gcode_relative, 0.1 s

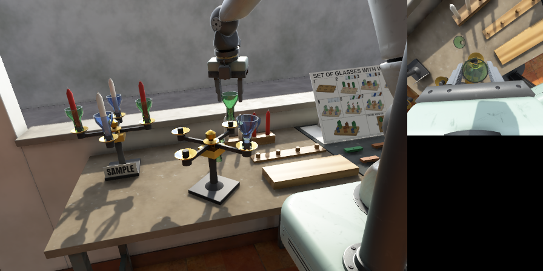R 481 205 270, 17 -8 -98, -50 -86 -1, 55. Base. Camera -282 416 488, 91 -14 -40, -18 -98 -7

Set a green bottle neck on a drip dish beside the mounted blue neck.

G91 G1 X0.1 Y-0.5 Z-2.2 A0.0 B0.0 C0.0 S51.4
